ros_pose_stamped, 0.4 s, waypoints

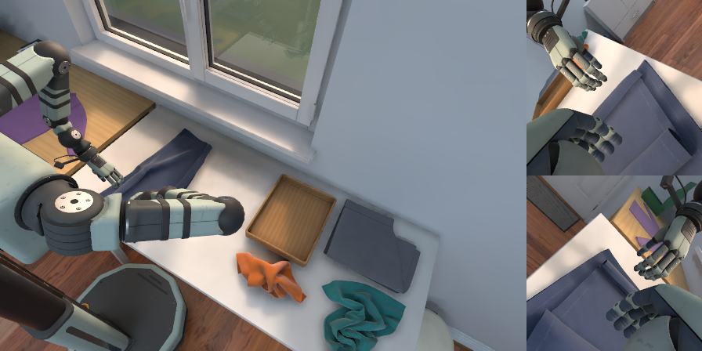R 270 -52 83, 0 2 -100, 20 98 2, 46, tips 12 11 105, 18 69 106, 3 69 105, -11 69 102. L 300 138 82, 1 -2 -100, -8 100 -3, 47, tips 13 -10 104, 18 -69 105, 3 -69 105, -11 -70 102. Base. Camera 1 -624 1028, 54 26 -80, 51 -86 7
right_pose: {position: {x: 0.2701, y: -0.0519, z: 0.0832}, orientation: {x: -0.098, y: -0.995, z: -0.009, w: 0.000}}
right_gripper: {position: 0.0455}
right_thumb: {thumb_x: 0.0121, thumb_y: 0.0106, thumb_z: 0.1045}
right_index: {index_x: 0.0178, index_y: 0.0687, index_z: 0.1056}
right_middle: {middle_x: 0.0033, middle_y: 0.0687, middle_z: 0.1054}
right_ring: {ring_x: -0.0106, ring_y: 0.0693, ring_z: 0.1025}
left_pose: {position: {x: 0.3002, y: 0.1381, z: 0.0824}, orientation: {x: -0.038, y: 0.999, z: -0.012, w: 0.004}}
left_gripper: {position: 0.0470}
left_thumb: {thumb_x: 0.0125, thumb_y: -0.0095, thumb_z: 0.1041}
left_index: {index_x: 0.0178, index_y: -0.0691, index_z: 0.1053}
left_middle: {middle_x: 0.0034, middle_y: -0.0693, middle_z: 0.1052}
left_ring: {ring_x: -0.0107, ring_y: -0.0696, ring_z: 0.1022}
base: {forward: 0.0000, left: 0.0000, turn_left: 0.000}

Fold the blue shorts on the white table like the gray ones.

right_pose: {position: {x: 0.2422, y: -0.0437, z: 0.0673}, orientation: {x: -0.055, y: -0.998, z: -0.015, w: 0.000}}
right_gripper: {position: 0.0581}
right_thumb: {thumb_x: 0.0130, thumb_y: 0.0040, thumb_z: 0.1045}
right_index: {index_x: 0.0178, index_y: 0.0749, index_z: 0.1056}
right_middle: {middle_x: 0.0033, middle_y: 0.0749, middle_z: 0.1054}
right_ring: {ring_x: -0.0106, ring_y: 0.0754, ring_z: 0.1025}
left_pose: {position: {x: 0.2717, y: 0.1287, z: 0.0663}, orientation: {x: 0.016, y: 1.000, z: -0.021, w: 0.004}}
left_gripper: {position: 0.0529}
left_thumb: {thumb_x: 0.0125, thumb_y: -0.0066, thumb_z: 0.1041}
left_index: {index_x: 0.0178, index_y: -0.0720, index_z: 0.1053}
left_middle: {middle_x: 0.0034, middle_y: -0.0723, middle_z: 0.1052}
left_ring: {ring_x: -0.0107, ring_y: -0.0726, ring_z: 0.1023}
base: {forward: 0.0001, left: 0.0000, turn_left: 0.000}
